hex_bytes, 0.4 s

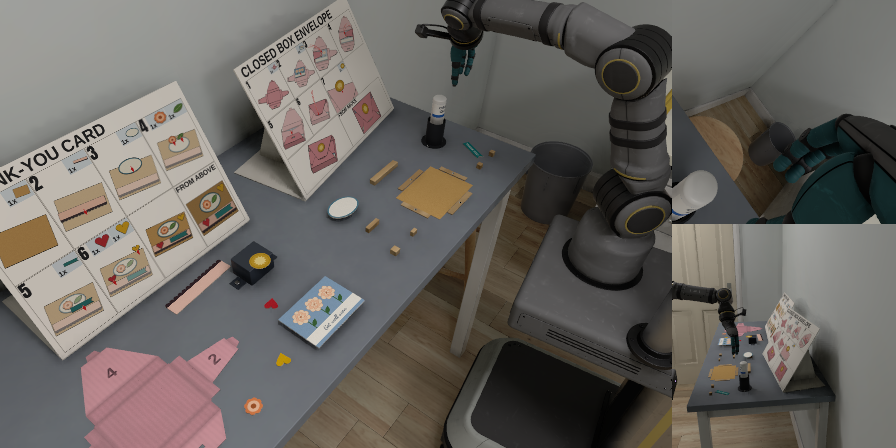R 265 583 1080, 0 100 0, 45 0 89, 41, tips 13 13 104, 18 67 105, 3 68 105. Base. Camera 765, 0 69 73, 100 0 0

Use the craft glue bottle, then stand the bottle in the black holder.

8887B490D7FE7F495372C800800800800800800800800800800800800
